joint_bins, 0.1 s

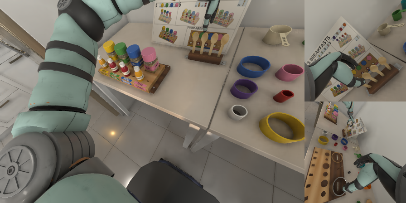R joints 126 101 -68 59 -107 133 85, 505 -504 1091, 0 0 -100, 68 74 0, 64, tips 12 1 105, 18 78 105, 4 78 105. L joints 122 58 -78 86 98 -86 83, 701 127 949, 7 0 -100, -100 1 -7, 39, tips 12 -13 104, 17 -65 106, 3 -65 105. Torso joints 81. Base. Head 33 40. Camera 252 45 1152, 36 42 -84, 51 -84 -20

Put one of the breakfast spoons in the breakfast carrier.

131 127 128 127 125 131 126 203 128 128 128 128 128 128 128 128 128 129 128 125 130 126 129 132 92 128 128 128 128 128 128 128 128 128 126 128 128 128 128 128
